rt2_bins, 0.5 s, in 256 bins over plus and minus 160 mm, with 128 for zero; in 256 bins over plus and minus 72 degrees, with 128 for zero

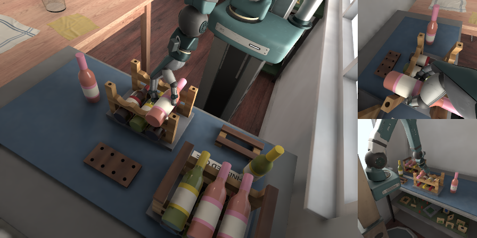R 486 -5 957, 41 57 -72, 15 -81 -56, 45, tips 15 15 125, 24 75 125, 6 75 126. Base. Camera 815 226 1427, -53 -27 -81, -61 78 13

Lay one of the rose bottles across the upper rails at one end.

0 127 128 124 129 126 127 174 128 128 128 128 128 128 128 128 128 128 128 128
